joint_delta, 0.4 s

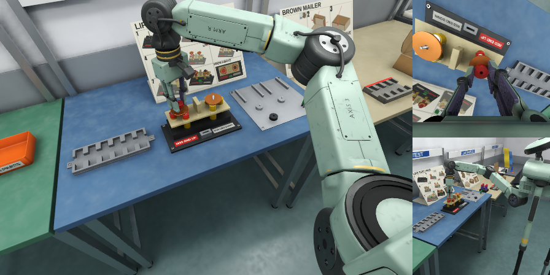R joints 31 110 -80 86 -71 101 -144, 747 133 125, 0 0 -100, -38 93 0, 27. Torso joints 601. Base. Camera 236 232 517, 63 -22 -74, -39 -92 -5

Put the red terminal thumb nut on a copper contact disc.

R501501494503502493552490 B500500500
